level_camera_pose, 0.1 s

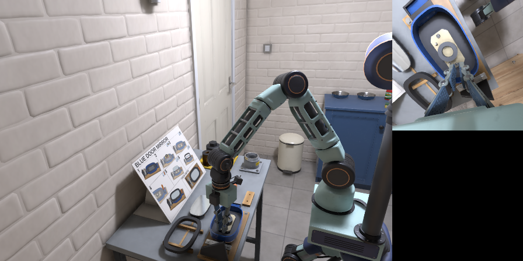R 55 730 778, 0 100 0, 76 0 -65, 11. Base. Camera 1601, -2 40 92, 100 6 0
R514683445500600500576500435011 B500500500

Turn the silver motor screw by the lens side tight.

R515683444500600500596500472013
